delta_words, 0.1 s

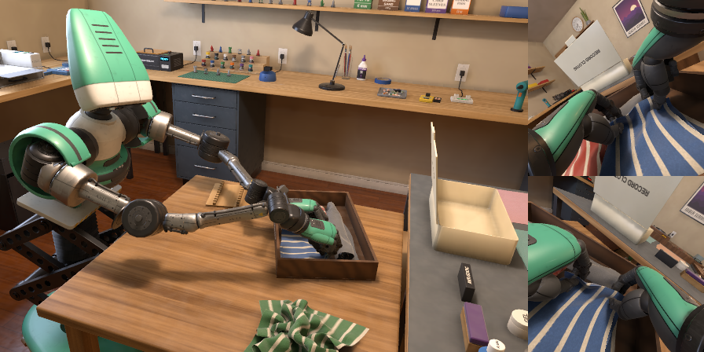R 194 652 932, 20 96 18, 98 -21 3, 0, tips 16 42 122, 23 57 124, 6 57 124, -10 43 56, -22 42 51. L 190 648 1019, 54 83 -18, -84 55 1, 0, tips 16 -40 123, 24 -55 125, 5 -55 125, -11 -43 56, -22 -42 51. Base. Camera 1425, 2 42 91, 100 -4 0

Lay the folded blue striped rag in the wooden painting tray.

R right 6 down 4 tipaway 1 ccw 1 tipright 1t501513495i499493497m500494497r500500500l500500500 L right 2 down 3 away 1 tipnear 1 cw 1t501485494i498508497m500507496r500500500l500500500 B500500500
